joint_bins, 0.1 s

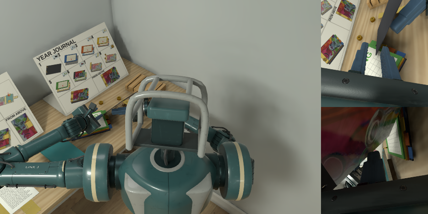R joints 56 5 -63 78 -70 35 30, 471 217 81, 0 99 -12, 5 -12 -99, 0. L joints 63 97 -71 140 -141 31 13, 439 286 104, 84 -29 -46, -53 -61 -60, 24. Torso joints 248. Base. Camera -556 30 1071, 73 -1 -68, -1 -100 0

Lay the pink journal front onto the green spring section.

128 128 128 128 128 128 128 0 127 129 127 129 125 126 127 56 128 128 128 128
